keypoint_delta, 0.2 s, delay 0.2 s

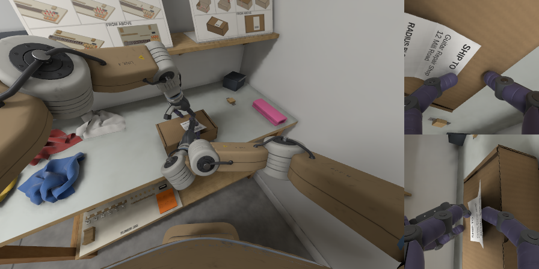R -20 391 370, 16 32 93, 15 93 -35, 19, tips 0 -18 146, 0 18 147. L -75 416 468, 14 94 31, -91 0 41, 29, tips 0 22 146, 0 -24 147. Base. Head -3 49. Camera 1312, 0 75 66, 100 0 0

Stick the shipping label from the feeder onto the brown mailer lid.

R504500497501504497500496500t500500500i500498499 L498504501496501500504501497t500505502i500501500 B500500500
